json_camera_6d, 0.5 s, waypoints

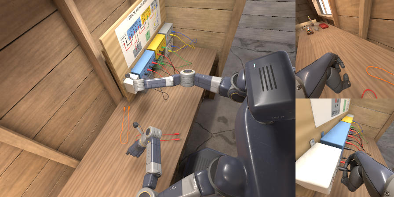R -45 -99 1146, -19 36 91, 53 -75 40, 0, tips 14 36 106, 19 57 109, 6 44 64, -10 42 57, -22 41 52. L -93 309 957, -17 29 94, 68 -66 32, 10, tips 18 -29 106, 17 -65 108, 7 -43 74, -10 -40 66, -21 -39 59. Base. Camera 1047, -16 -57 -81
{"right": {"position": [-0.045, -0.099, 1.146], "rotation": [-0.829, -0.557, 0.047, 0.526, -0.749, 0.403], "gripper": 0.000, "thumb": [0.014, 0.036, 0.106], "index": [0.019, 0.057, 0.109], "middle": [0.006, 0.044, 0.064], "ring": [-0.010, 0.042, 0.057], "little": [-0.022, 0.041, 0.052]}, "left": {"position": [-0.093, 0.309, 0.957], "rotation": [-0.712, -0.696, 0.090, 0.682, -0.656, 0.324], "gripper": 0.010, "thumb": [0.018, -0.029, 0.106], "index": [0.017, -0.065, 0.108], "middle": [0.007, -0.043, 0.074], "ring": [-0.010, -0.040, 0.066], "little": [-0.021, -0.039, 0.059]}, "base": [0.000, 0.000, 0.000]}

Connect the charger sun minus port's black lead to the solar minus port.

{"right": {"position": [-0.059, -0.099, 1.147], "rotation": [-0.830, -0.556, 0.044, 0.524, -0.751, 0.402], "gripper": 0.000, "thumb": [0.023, 0.064, 0.085], "index": [0.025, 0.029, 0.084], "middle": [0.006, 0.045, 0.064], "ring": [-0.010, 0.043, 0.056], "little": [-0.022, 0.041, 0.051]}, "left": {"position": [-0.093, 0.310, 0.957], "rotation": [-0.712, -0.696, 0.090, 0.682, -0.656, 0.324], "gripper": 0.010, "thumb": [0.018, -0.029, 0.106], "index": [0.017, -0.065, 0.108], "middle": [0.007, -0.044, 0.075], "ring": [-0.010, -0.040, 0.065], "little": [-0.021, -0.039, 0.059]}, "base": [0.000, 0.000, -0.001]}
